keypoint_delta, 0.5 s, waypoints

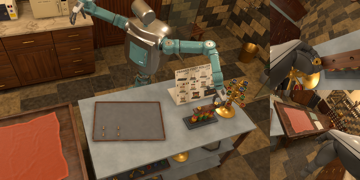R -362 967 1536, 0 100 0, -65 0 -76, 96, tips 15 -12 123, 21 106 124, 4 106 125. L 695 1284 1040, -10 99 9, -73 -14 67, 21, tips 16 -28 124, 24 -65 125, 6 -65 125. Base. Camera 2281, 5 75 66, 100 -7 0

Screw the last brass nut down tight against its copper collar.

R500500500 L485500494566502507496498511t500488497i499504499m500504498
